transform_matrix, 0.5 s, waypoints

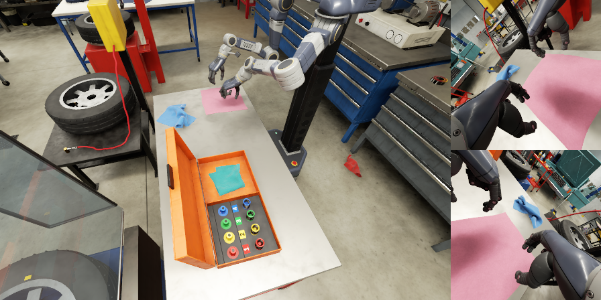R 473 -145 99, 0 0 -100, 91 42 0, 49, tips 14 15 124, 24 79 125, 6 79 125, -10 41 66, -22 39 60. L 441 37 99, 0 0 -100, -88 47 0, 49, tips 14 -15 125, 24 -79 126, 7 -79 126, -10 -40 66, -21 -39 59. Base. Camera 720 992 817, -16 -61 -77, -97 26 -1
right matrix: -0.420 0.908 0.003 0.473 0.908 0.420 0.004 -0.145 0.002 0.004 -1.000 0.099; gripper: 0.049; thumb: 0.014 0.015 0.124; index: 0.024 0.079 0.125; middle: 0.006 0.079 0.125; ring: -0.010 0.041 0.066; little: -0.022 0.039 0.060
left matrix: -0.473 -0.881 -0.003 0.441 -0.881 0.473 -0.001 0.037 0.002 0.002 -1.000 0.099; gripper: 0.049; thumb: 0.014 -0.015 0.125; index: 0.024 -0.079 0.126; middle: 0.007 -0.079 0.126; ring: -0.010 -0.040 0.066; little: -0.021 -0.039 0.059
base: 0.000 0.000 0.000

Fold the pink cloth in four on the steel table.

right matrix: 0.025 1.000 0.008 0.457 1.000 -0.025 0.002 -0.175 0.003 0.008 -1.000 0.057; index: 0.024 0.078 0.125
left matrix: -0.079 -0.997 0.006 0.461 -0.997 0.079 -0.001 0.028 0.000 -0.007 -1.000 0.057; gripper: 0.050; thumb: 0.015 -0.014 0.125; ring: -0.010 -0.040 0.065; little: -0.020 -0.039 0.059
